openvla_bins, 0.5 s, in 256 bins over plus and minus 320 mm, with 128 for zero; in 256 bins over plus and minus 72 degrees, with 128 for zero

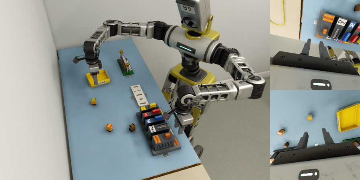R -223 -60 1331, 0 73 68, -29 -65 70, 48. L 194 170 1060, 0 73 68, -30 -65 70, 29. Base. Camera 1883, 0 -73 -68

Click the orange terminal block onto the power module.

128 128 128 128 128 128 110 128 128 128 128 128 128 67 128 128 128
